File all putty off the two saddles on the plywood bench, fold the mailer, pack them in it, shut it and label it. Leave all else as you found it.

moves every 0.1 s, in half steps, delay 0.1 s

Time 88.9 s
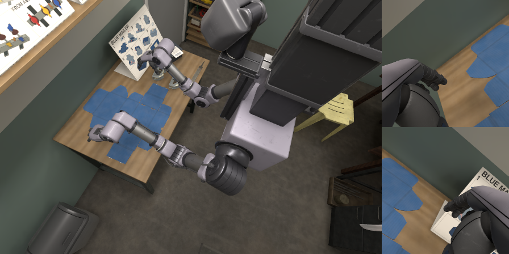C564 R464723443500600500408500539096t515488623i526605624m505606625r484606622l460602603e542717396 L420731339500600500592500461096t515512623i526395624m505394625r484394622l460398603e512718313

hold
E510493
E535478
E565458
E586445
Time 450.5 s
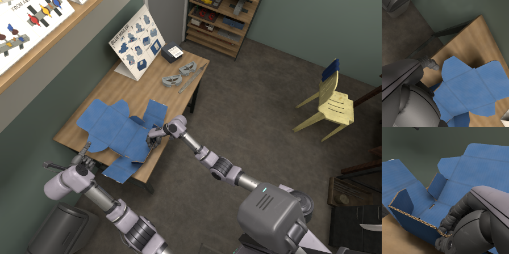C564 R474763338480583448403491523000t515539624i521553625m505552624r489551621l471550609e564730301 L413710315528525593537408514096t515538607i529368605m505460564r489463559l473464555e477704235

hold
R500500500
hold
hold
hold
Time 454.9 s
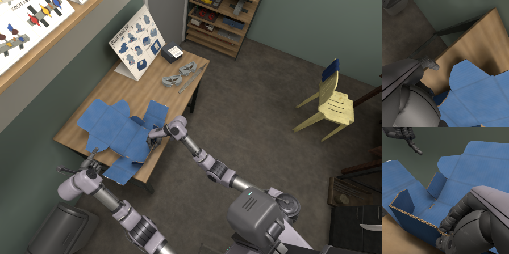C564 R474764338479583449403490523000t515540624i521553625m505552624r489550620l471550609e562747302 L413730316529525592537408513096t515538607i529368605m505460564r489463559l473464555e477724236

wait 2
R493508502498510490500
R485506505495520482500
R481506507493522478500
R481508507495522479500
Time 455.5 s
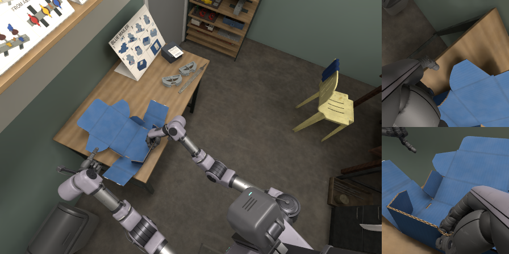C564 R473764339481583448405497530000t515540624i521552625m505552624r489551620l471550609e560744301 L413730316529525592537408513096t515538607i529368605m505460564r489463559l473464555e477724236

R489508503498516487500t507538478r500496499l500497499
R497508500
R501508499500502497500
Rr500494497
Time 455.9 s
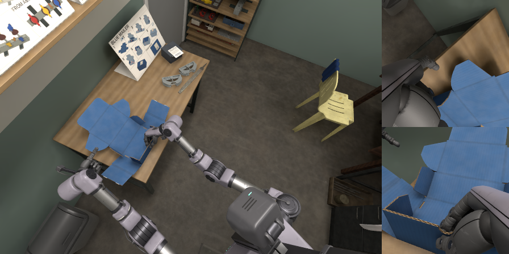C564 R470764340483584448408506540000t514540624i521552625m505552624r489552621l471551610e558740301 L413730316529525592537408513096t515538607i529368605m505460564r489463559l473464555e477724236

hold
hold
R501504499
R501502499
R505500494500496500500
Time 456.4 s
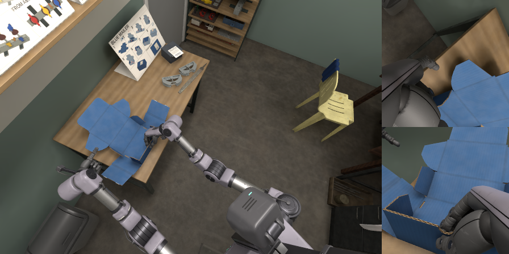C564 R470764340484584448408507540000t514540624i521552625m505552624r489552621l471551610e558739301 L413730316529525592537408513096t515538607i529368605m505460564r489463559l473464555e477724236

R511500491500492500500
R512500489501490499500
R512500489501490499500
R508502491499494499500
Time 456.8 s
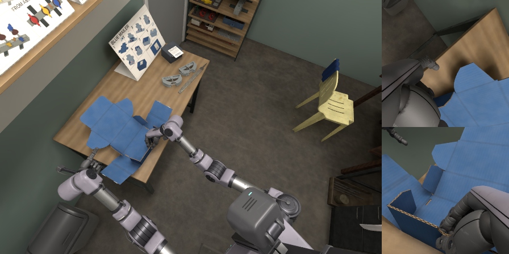C564 R473764338487584447406506534000t515540624i521553625m505552624r489551621l472548609e558740301 L413730316529525592537408513096t515538607i529368605m505460564r489463559l473464555e477724236

R503506497t508537478i499482491r500497499
R500508500
hold
R503508500
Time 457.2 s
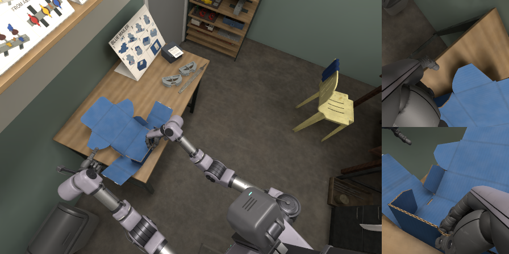C564 R473764337487583446406506532000t516540624i521552625m505552624r489550621l472547609e558741301 L413730316529525592537408513096t515538607i529368605m505460564r489463559l473464555e477724236

hold
hold
L517526523502496504500
R501508499 L531552547503492511500
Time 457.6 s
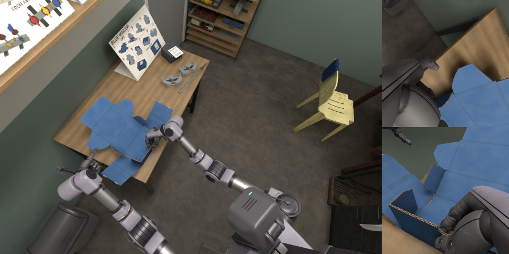C564 R473764337487584446406506532000t516540624i521553625m505552624r489550621l472547609e558741301 L413731316528525593537408513096t515538607i529368605m505460564r489463559l473464555e477724236

L537562555505490512500
L534560555505488512500
L533558554505488512500
L532556551503490511500
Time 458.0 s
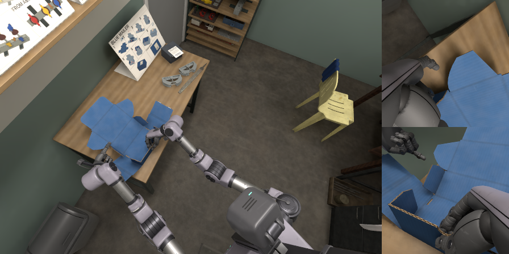C564 R473764337487584446406506532000t516540624i521553625m505552624r489550621l472547608e558741301 L421744329519524595545412514096t515538607i529368605m505460564r489463559l473464555e486738241

L528542541502494507500
L522526533
L517518529
L517516529
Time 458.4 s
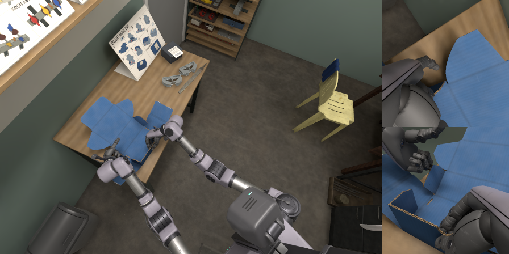C564 R473764337487584447406506532000t516540624i521553625m505552624r489550621l472547608e558741301 L426752338514524596548414514096t515538607i529368605m505460564r489463559l473464555e493743245

Rt506537478r500496499 L517518529
L516518527
L517516529
L517516529
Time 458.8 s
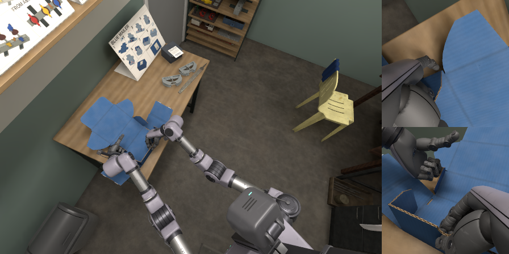C564 R473764337487584447406506532000t515540624i521553625m505552624r489550621l472547608e558741301 L429756344514524596548414514096t515538607i529368605m505460564r489463559l473464555e496741248

L511510515
L504504504
hold
hold
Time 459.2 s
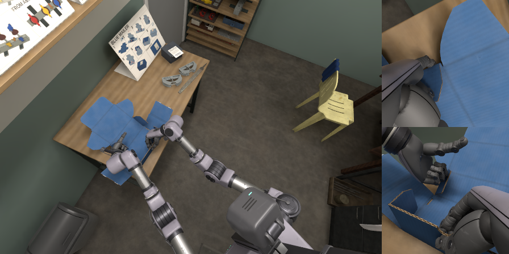C564 R473764337487584447406506532000t515540624i521553625m505552624r489550621l472547608e558741301 L431757347514524596548414514096t515538607i529368604m505460564r489463559l473464555e497739250

L511490494499510501500
L519480488496522504500m500499501
L521482486495526509500
Rt506537479m500489493r500495498 L519486488495526509500
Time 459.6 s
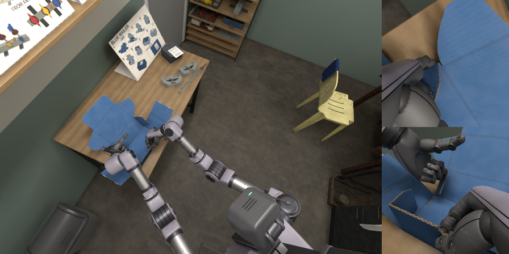C564 R473764337487584447406506532000t515540624i521553625m505552624r489550621l472547608e558741301 L434755345523526594552415511096t515538607i529367604m505459564r489463559l473464555e497739249

L518492486493526507500
L514496488492524509500m500501499
L514498488492524512500m500502498
L515498489492524512500m500502498
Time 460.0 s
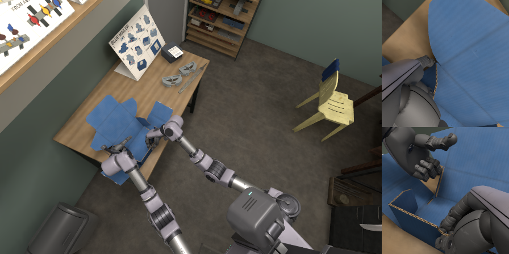C564 R473764337487584447406506532000t515540624i521553625m505552624r489550621l472547608e558741301 L438754342538533586559420505096t515538607i529367604m505459564r489463559l473464555e495738248

L515498489492524512500m500502498
L514498488492526512500m500501499
L515502486494524513500m500499501
L516502488495522514500
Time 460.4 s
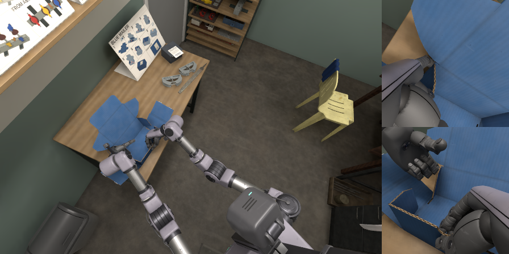C564 R473764337487584447406506532000t515540624i521553625m505552623r489550621l472547608e558741301 L441753339550542576567426498096t515538607i529367604m505462562r489463559l473464555e494737248

L518504486495522514500m500498502
L518504486497522516500m500498502
L518506486497522519500m500498502
L518508486497522519500
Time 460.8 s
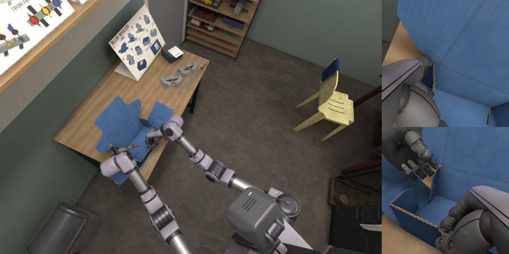C564 R473764337487584447406506532000t515540624i521553625m505552623r489550621l472547608e558741301 L445754336556551566574434488096t515538607i529366603m505459565r489463559l473464555e495739248

L518510486497520519500m500500499
L516508485498520520500m500501499
L516510485500520518500
L516510485498520520500
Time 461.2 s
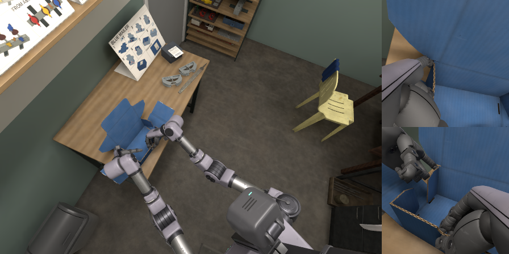C564 R473764337487584447406506532000t515540624i521553625m505552623r489549621l472547608e558741301 L448757332556560557581445478096t515538607i529366603m505459564r489463559l473464555e498744247

L515512486500518521500
L515514489503516521500
L512518492505510521500
L510520495510506522500
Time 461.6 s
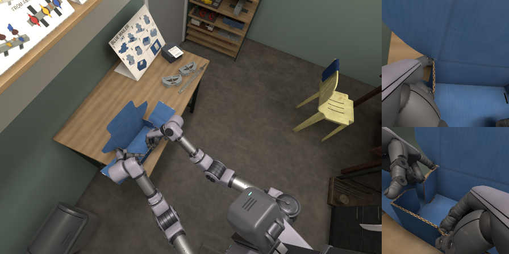C564 R473764338487584447406506532000t515540624i521553625m505551623r489549621l472547608e558741301 L450759329552569551585459468096t515538607i529365602m505459564r489463559l473464555e501750246

L508522500513502525500
L508522500511502523500
L507514498506502514500
hold
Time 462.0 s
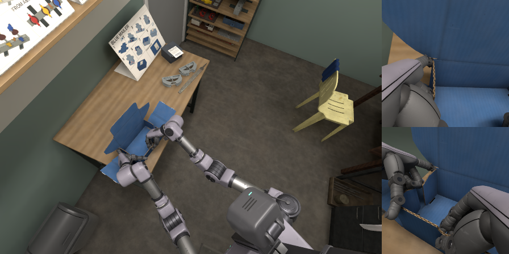C564 R473764338487584447406506532000t515540624i521553625m505551623r489549621l472547608e558741301 L451763328541572556590477464096t515538607i529365602m505459564r489463559l473464555e508760244

L504506501m500501500
hold
Lm500502500
Rt505537479m500490495 L506506503501504501500
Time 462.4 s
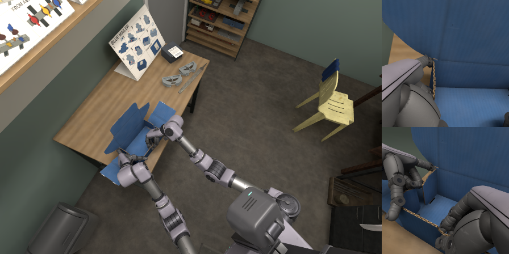C564 R473764338487584447406506532000t515540624i521553625m505551623r489549621l472547608e559741301 L450763328540572556591477464096t515538607i529366603m505460564r489463559l473464555e509760244

L506506505503506503500
L506508508503508503500m500500499
L508508510503510503500m500498500
L508508510503510503500
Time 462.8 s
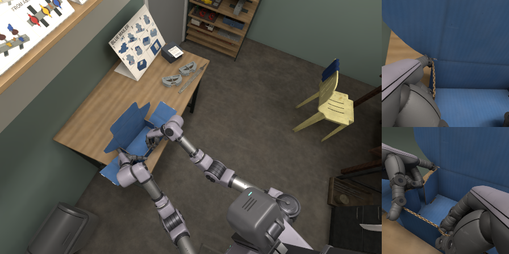C564 R473764338487584447406506533000t515540624i521553625m505551623r489548621l472547608e559741301 L450764329541572556590479461096t516538607i529365602m505461563r489463559l473464555e508760243

L508508510502510504500
hold
hold
hold
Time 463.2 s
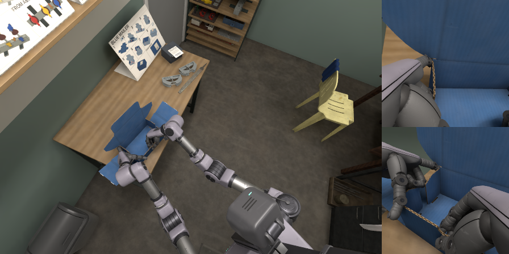C564 R473764338487584447406506533000t515540624i521553625m505551623r489548621l472547608e559741301 L450764330542572554588480457096t517538607i529365602m505459563r489463559l473464555e507759244

hold
Lt499492508m500501502
Lt499490509m500502503
Lt499493506
Lt497498501i500504504m500502503
Lt496499500i500504504m500501502
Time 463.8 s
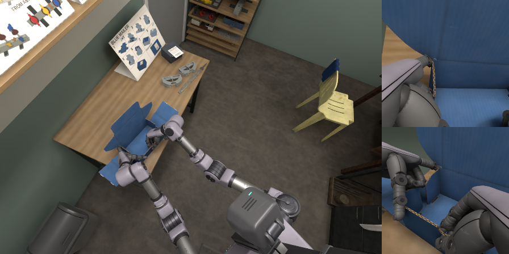C564 R473764338487584447406506533000t515540624i521553625m505551623r489548621l472547608e559741301 L450763330543572554588480457096t518533613i529365602m505460564r489463559l473464555e507759244

Li500504503m500500501
Lt496498501i501504503m500498499
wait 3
Lm500501500
hold
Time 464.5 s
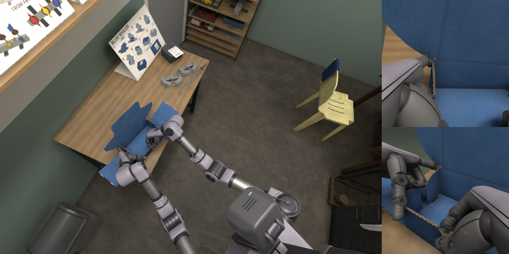C564 R473764338487584447406506533000t515540624i521553625m505551623r489548621l472547608e559741301 L450763330543572554588480457096t517534612i529365602m505460564r489463559l473464555e507759244

Lm500502500
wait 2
Lt497493504i499505506
Lt498483509m500499500
Lt498481510m500498500
Ri498481490m500491495r500498499 Lt497484508
Li500505505m500498501
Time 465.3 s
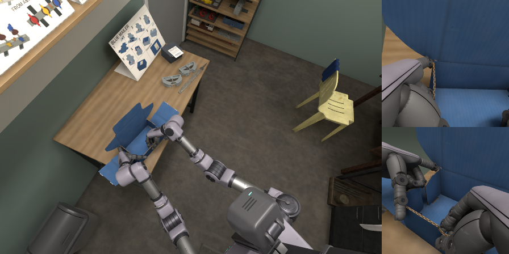C564 R473764338487584447406506533000t515540624i521553625m505551623r489548621l472547608e559741301 L451763330543572554588480457096t517529615i529365604m505460564r489463559l473464555e507759244

Lt495489506i501505505
Li501505504m500501500
Lt494489505i501505504
hold
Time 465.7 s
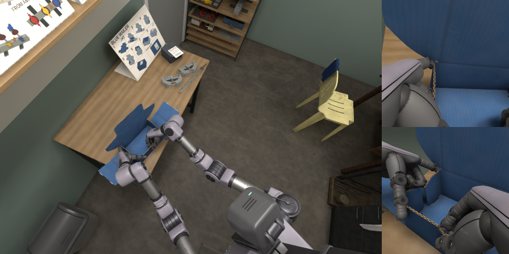C564 R473764338487584447406506533000t515540624i521553625m505551623r489548620l472547608e559741301 L451763330543572554588479457096t517527617i529365605m505458564r489463559l473464555e507759244

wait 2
Rt502520492i499490496m500495498r500499500
Rt499500500i500499500m500499500r500500501
Rt500499500i500501500m500501500r500501500l500501500
hold
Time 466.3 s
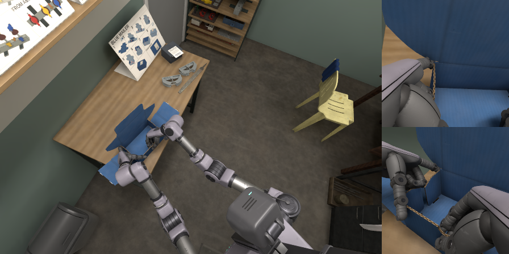C564 R473764338487584447406506533000t515539624i521554625m505551624r489548621l472547608e559741301 L451763330543572554588480457096t516527616i529366605m505460564r489463559l473464555e507759244

Rt500501499i500501500m500502500r500502499l500502500
Rt500500499i500501500m500502500r500502500l500502500
Rt500496500i500505500m500506501r499506500l499505500
Rt500492500i501510500m500510501r499512501l498512501 Li499504504
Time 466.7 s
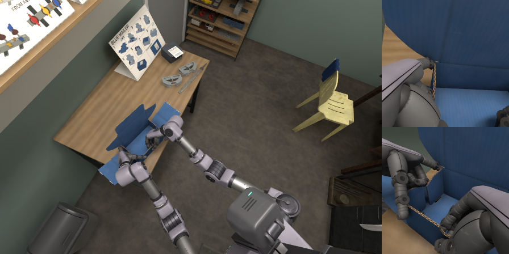C564 R473765337488584446406507532003t515537624i521555625m505553623r489549620l472549608e558741301 L451763330543572554588480456096t516528616i529366605m505460564r489463559l473464555e507759244

Rt500489500i501513500m500513501r499516501l497514501
Rt500489500i501512500m500513501r499511501l497515501 Li499505505
Rt500492500m500510501r499511500
Rr499508500l498509500
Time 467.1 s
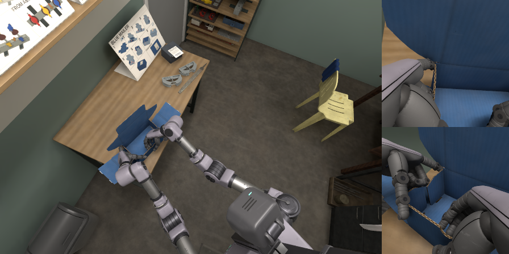C564 R473765337488584446406507532026t515526624i522568625m505566625r488565621l468564609e558741301 L451763330543572554588480456096t516527616i529367607m505460564r489463559l473464555e507759244

hold
hold
hold
hold
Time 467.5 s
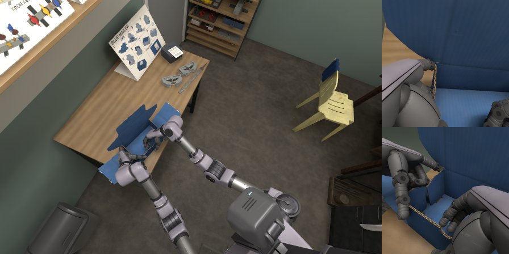C564 R473765337488584446406507532035t515522624i523572625m505572625r487572621l467573609e558741301 L451763330543572554588480456096t516527616i529367607m505460564r489463559l473464555e507759244

R505490507
R507472519
R508460526
R509456529
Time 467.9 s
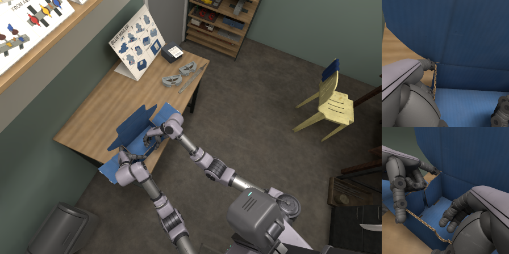C564 R474761340488584446406507532035t515522624i523572625m505572625r487572621l467573609e558739302 L451763330543572554588480456096t516527616i529367607m505460564r489463559l473464555e507759244

R508456526
R508456526
R507466522
hold
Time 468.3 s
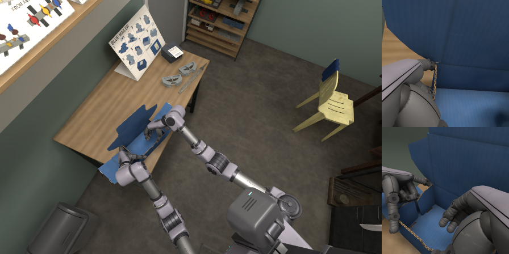C564 R475751346488584446406507532035t515522624i523572625m505572625r487572621l467573609e559729308 L451763330543572554588480456096t516527616i529367607m505460564r489463559l473464555e507759244

hold
hold
R503500500
hold
hold
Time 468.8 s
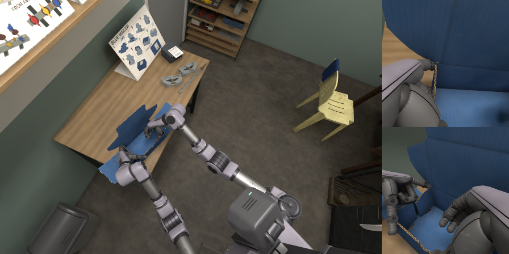C564 R475750347488584446406507532035t515522624i523572625m505572625r487572621l467573609e559727309 L451763331543572554588480456096t516527616i529367607m505460564r489463559l473464555e507759244

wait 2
R499498475506486505500
R492496449512472511500
R493496439514466515500
R498496445512468516500
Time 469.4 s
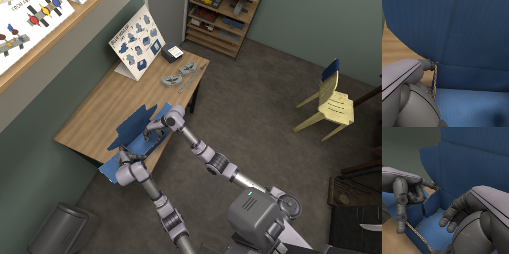C564 R474750342490586449403502523035t515522624i523572625m505572625r487572621l467573609e558730306 L451763331543572554588480456096t516527616i529367607m505460564r489463559l473464555e507759244

R505496453512470516500
R508496459512468519500
R512498465512470519500
R517500472514474521500
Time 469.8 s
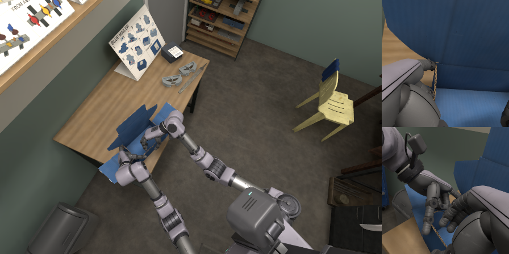C564 R474749331489589456401487498035t515522624i523572625m505572625r487572621l467573609e557737302 L451763331543572554588480456096t516527617i529367607m505460564r489463559l473464555e507759244

R523502478514476523500
R529504486515476525500
R537508495517478523500
R540510504517480523500
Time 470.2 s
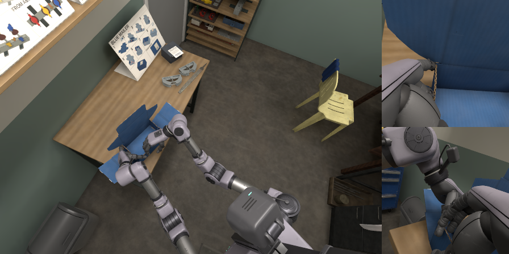C564 R478749326481591464407471477035t515522624i523572625m505572625r487572621l467573609e560746299 L451763331543572554588480456096t516527617i529367607m505460564r489463559l473464555e507759244

R549516512520482526500
R553518518521484527500
R561520525521486527500
R567522530523488526500
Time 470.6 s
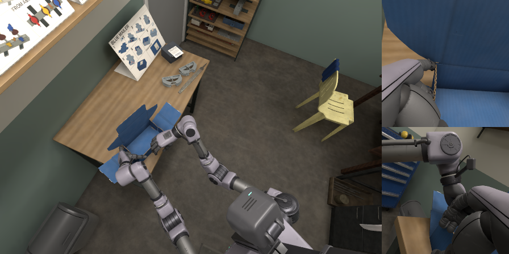C564 R488751329467591475418459459035t515522624i523572625m505572625r487572621l467573609e567757300 L451763331543572554588480456096t516527617i529367607m505460564r489463559l473464555e507759244

R574526534524490524500
R581528538527492524500
R586526539529494521500
R587526541529494518500
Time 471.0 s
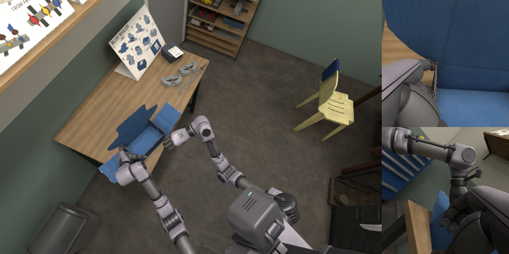C564 R503756337450586490431454445035t515522624i523572625m505572625r487572621l467573609e584768305 L451763331543572554588480456096t516527617i529367607m505460564r489463559l473464555e507759244

R594524542529494518500
R599520543531496517500
R600516541532498515500
R599512543532498515500
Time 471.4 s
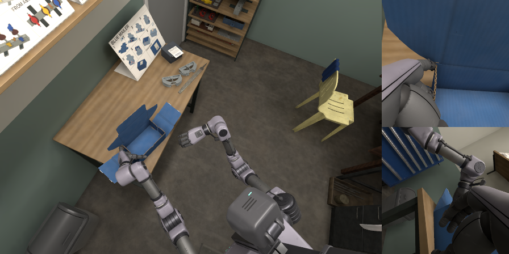C564 R523761348439578508439459432035t515522624i523572625m505572625r487572621l467573609e609775311 L451763331543572554588480456096t516527617i529367607m505460564r489463559l473464555e507759244

R595506547532500515500
R592500553533502514500
R583492561533506514500
R569488564530508514500
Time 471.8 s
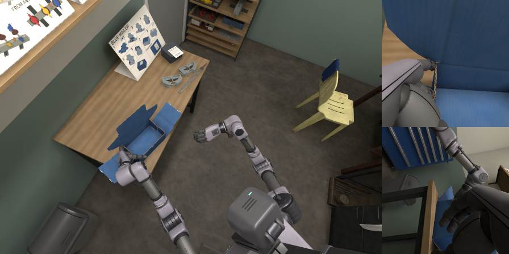C564 R543761359430566527443472423035t515522624i523572625m505572625r487572621l467573609e641770317 L451763331543572554588480456096t516527617i529367607m505460564r489463559l473464555e507759244

R542492543519506509500
hold
hold
hold
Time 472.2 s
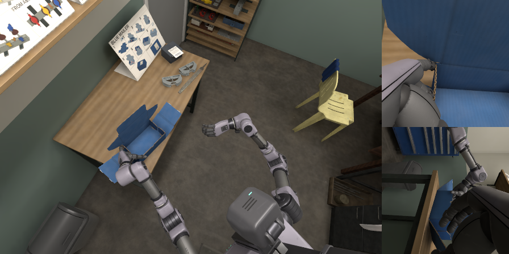C564 R553759369428557539441479422035t515522624i523572625m505572625r487572621l467573609e656762319 L451763331543572554588480456096t516527617i529367607m505460564r489463559l473464555e507759244

hold
hold
hold
B500499501
L504514501 B500498502
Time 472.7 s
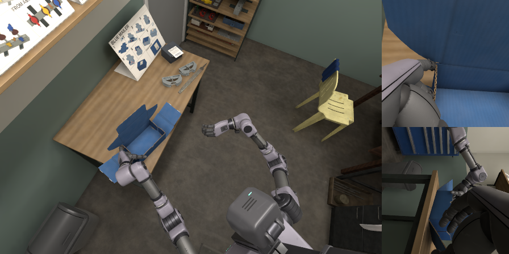C564 R552759368428557539441479422035t515522624i523572625m505572625r487572621l467573609e656762319 L451763331543572554588480456096t516527617i529367608m505460564r489463559l473464555e507759244

L503514503501502501500 B500496503
L503514503 B500495505
L504514504500502503500 B499494506
L504514504500502503500 B499493506
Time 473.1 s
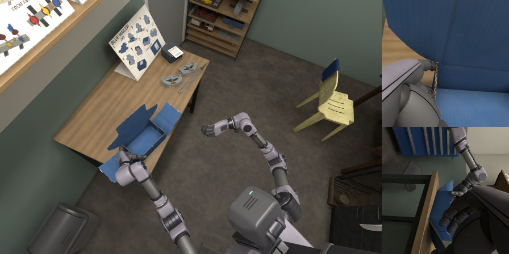C564 R552759369427557538442479421035t515522624i523572625m505572625r487572621l467573609e656762321 L451763331543572554588480456096t516527617i529367608m505460564r489463559l473464555e508759244

L503514503501504501500 B499492507
L503514506501504501500 B500491508
L503514508501504501500 B500490510
L503514508501504501500 B499489510
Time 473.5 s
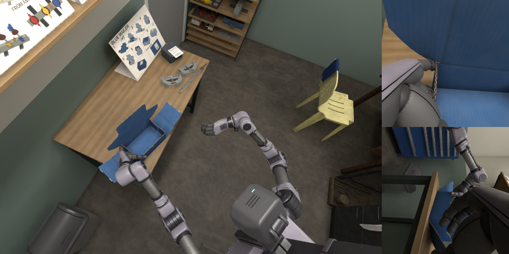C564 R551759370426557537444479420035t515522624i523572625m505572625r487572621l467573609e656762324 L451763331544572554587480456096t516527617i529367608m505460564r489463559l473464555e509757245

L504514507500504503500 B499488511
L504514507501504504500 B499488512
L504514510503506503500 B499487513
L503514509501506501500 B499486513
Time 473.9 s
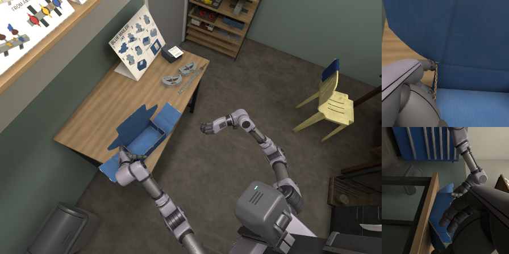C564 R550759372425557534447479418035t515522624i523572625m505572625r487572621l467573609e657762330 L451763331543572554588480456096t516527617i529368608m505460564r489463559l473464555e511755246

L503514509501506501500 B499485514
L504514510501506501500 B499485514
L504514510501506501500 B499484515
L504514510501506501500 B499484515
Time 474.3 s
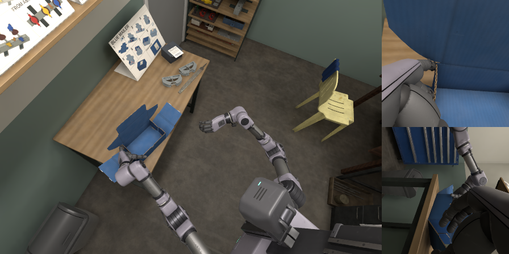C564 R548759374424557531451479416035t515522624i523572625m505572625r487572621l467573609e657762336 L451763330544572553587480456096t516526617i529367608m505460564r489463559l473464555e513753247

L504514510501506502500 B499484515
L503514510501506502500 B499484515
L503514510500506503500 B499483516
L503514510501506502500 B499483516
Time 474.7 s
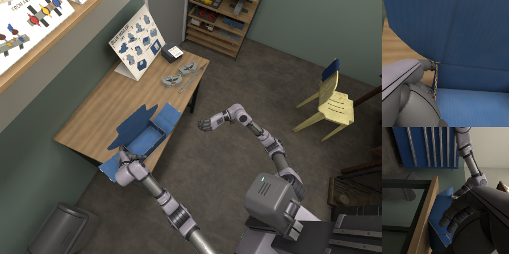C564 R546759377422557527455479413035t515522624i523572625m505572625r487572621l467573609e656762344 L451763330544572553587480456096t516526617i529368608m505460564r489463559l473464555e515750249

L503514510501506502500 B499483515
L503514510501506502500 B499483515
L503514510502506503500 B499484515
L504514512502506503500 B499485515
